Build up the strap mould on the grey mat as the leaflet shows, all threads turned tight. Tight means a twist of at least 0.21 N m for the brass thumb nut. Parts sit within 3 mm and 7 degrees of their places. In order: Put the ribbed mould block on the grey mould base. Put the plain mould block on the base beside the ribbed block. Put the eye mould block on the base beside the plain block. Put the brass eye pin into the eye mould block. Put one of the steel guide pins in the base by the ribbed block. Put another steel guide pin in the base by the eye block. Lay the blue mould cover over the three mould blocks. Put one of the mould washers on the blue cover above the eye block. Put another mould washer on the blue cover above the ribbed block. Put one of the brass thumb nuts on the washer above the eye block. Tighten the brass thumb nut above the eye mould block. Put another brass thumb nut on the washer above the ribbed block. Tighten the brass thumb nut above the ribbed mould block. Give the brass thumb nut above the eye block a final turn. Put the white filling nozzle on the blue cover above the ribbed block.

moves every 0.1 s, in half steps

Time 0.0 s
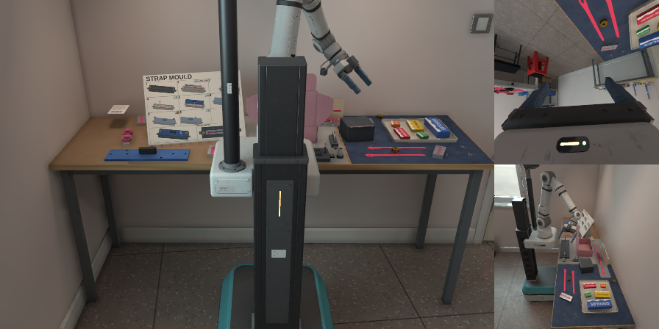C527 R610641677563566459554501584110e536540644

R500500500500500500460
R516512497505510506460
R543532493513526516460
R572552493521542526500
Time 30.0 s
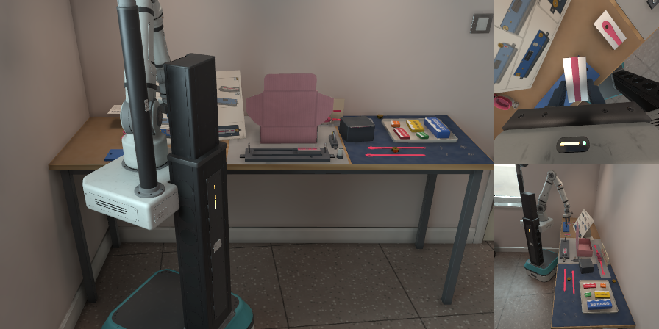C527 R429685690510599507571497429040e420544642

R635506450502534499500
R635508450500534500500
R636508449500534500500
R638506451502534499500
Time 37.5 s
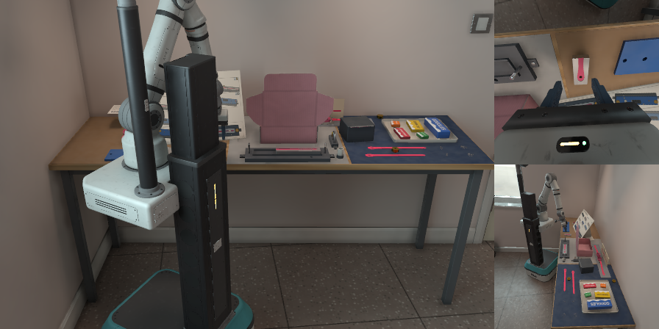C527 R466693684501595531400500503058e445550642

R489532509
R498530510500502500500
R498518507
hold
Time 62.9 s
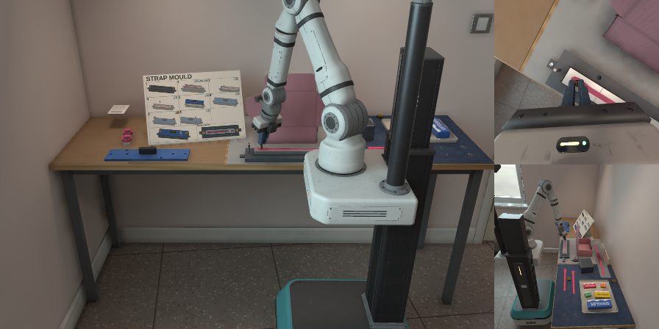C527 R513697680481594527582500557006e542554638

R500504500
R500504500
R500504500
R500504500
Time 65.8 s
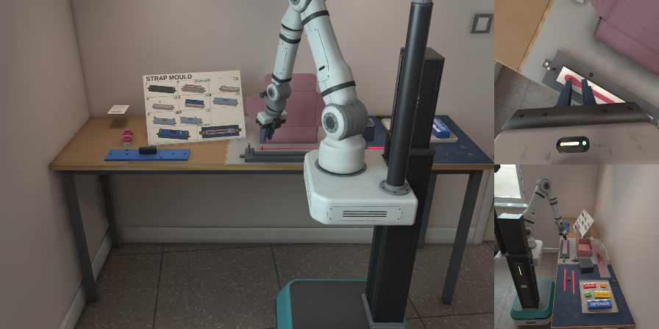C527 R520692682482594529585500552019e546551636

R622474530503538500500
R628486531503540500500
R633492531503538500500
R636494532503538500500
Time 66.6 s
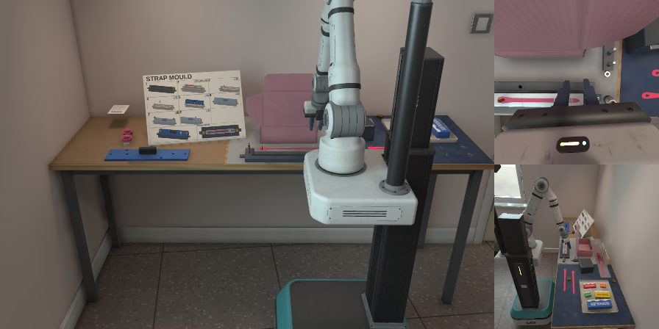C527 R571687693499592538600500502026e571547635

R622500530502534499500
R604508527503530497500
R570520523503518497500
R539528520502508499500
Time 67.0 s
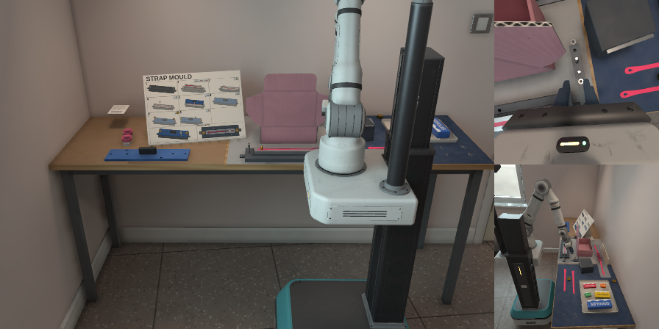C527 R589689698506592539599500486026e580549639

R516526513
R506516508
hold
hold
hold
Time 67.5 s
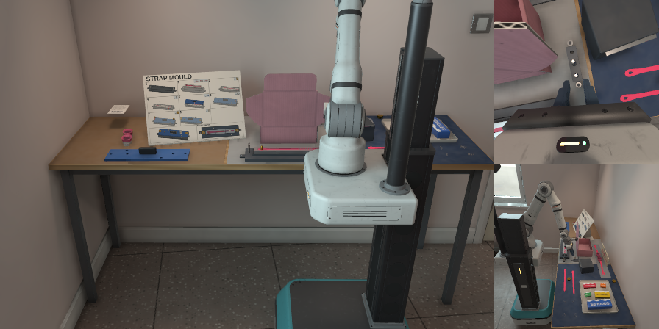C527 R590692699506592539599499485026e581551643

R502520509
R502540519
R503548523
R504536517
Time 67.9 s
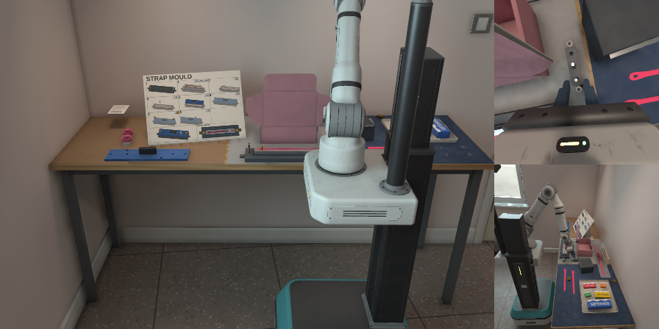C527 R590698702506592539599499485026e582556650

R503524510
R501518507
hold
hold
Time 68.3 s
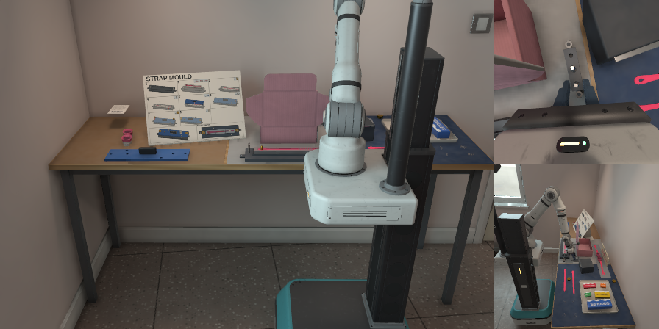C527 R591702704506592539599499485026e583559654

hold
R500500500500500500474
hold
hold
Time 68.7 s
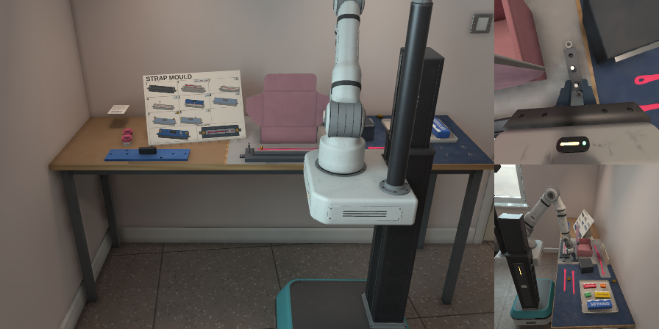C527 R591702704506592539599499485015e583559654

hold
hold
hold
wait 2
R499466498500496500500
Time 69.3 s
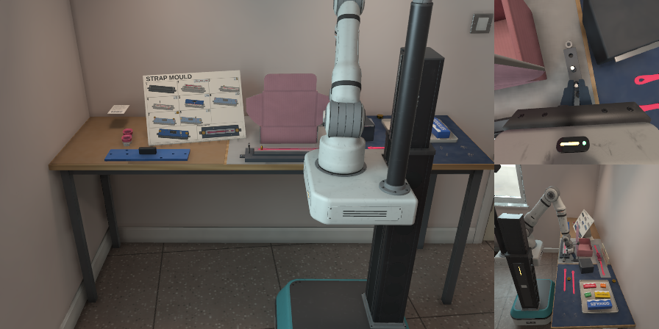C527 R591702704506592539599499485009e583559654

R496438495501492502500
R490438488501482502500
R483464483500472500500
R481480482499464498500
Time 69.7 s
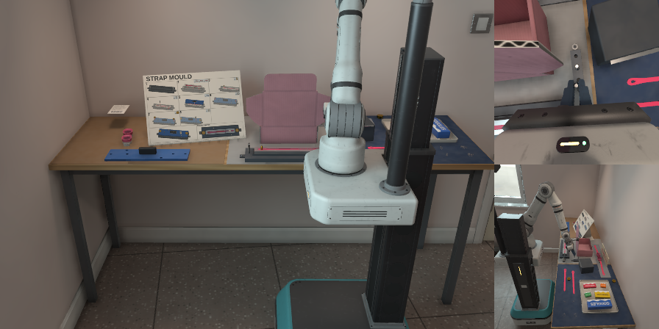C527 R589692702501592540600500497009e582552644

R479482481500460500500
R471484470500450500500
R460488457500440500500
R454490450500432500500
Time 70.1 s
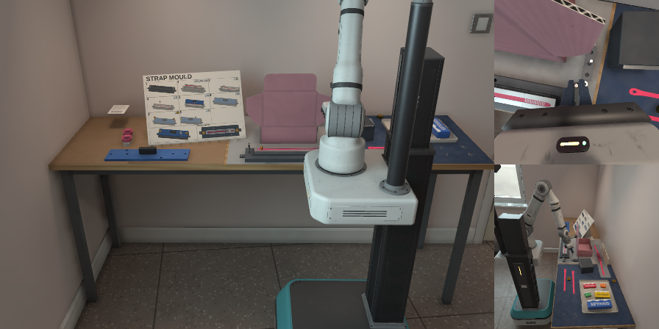C527 R584689697491592539597499524009e583549639

R453490445500428500500
R453490445500426500500
R453490445500426500500
R453490445498426501500
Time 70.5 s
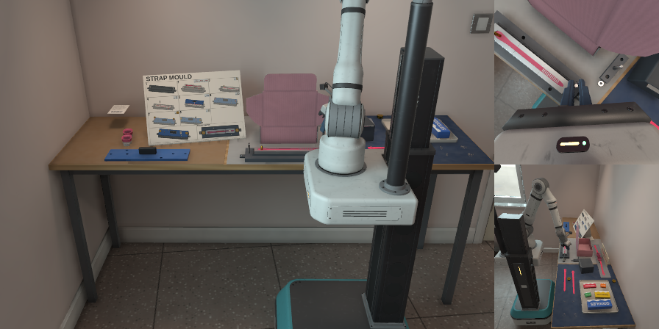C527 R575687687474592530574499567009e583547634

R456490446498426501500
R456492443500428500500
R458496444500428500500
R465516454500428500500
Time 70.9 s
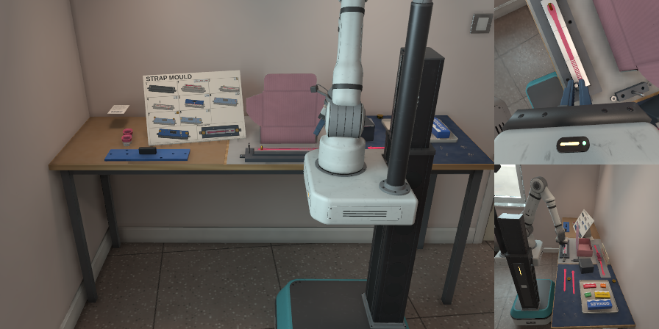C527 R565685674462592512527499596009e581546632

R477538465500430500500
R489552480500452500500
R497548493500478500500
R499534498
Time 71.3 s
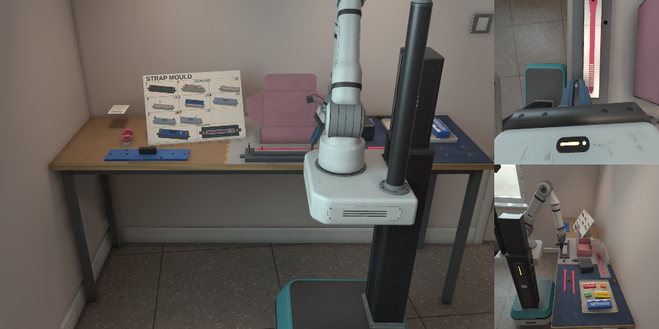C527 R562694670461592498493499600009e581551643

R500518500500500500500
R500508500
hold
hold
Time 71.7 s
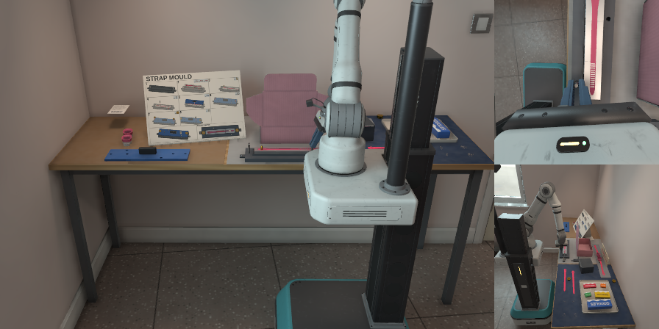C527 R562697670461592498492499600009e581553646

hold
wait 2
R500502500
R500504500
R500506500
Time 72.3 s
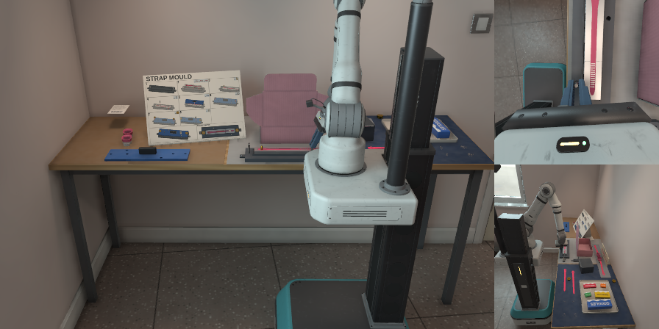C527 R562697670461592498493499600009e581553646

R500506500
R500506500497500500500
R500506500
R500506500
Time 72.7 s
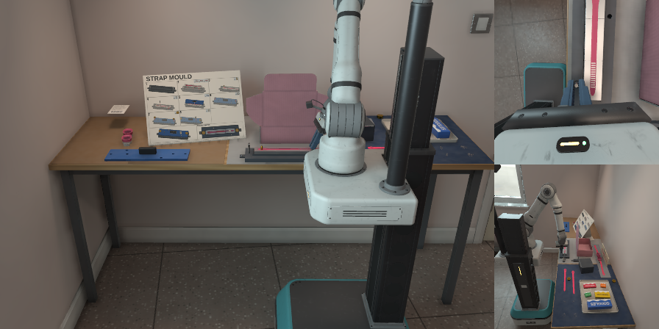C527 R562698670461592497492500600009e582554648

R500506500
R500504500
R500504500
R500504500
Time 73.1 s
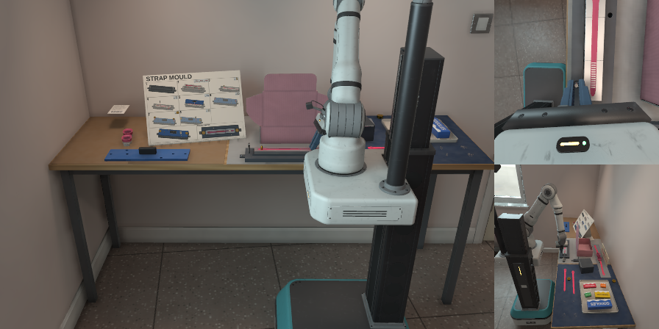C527 R562699670461592497492500600009e582555649

R500506500
R500506500
R500508500
R500508500
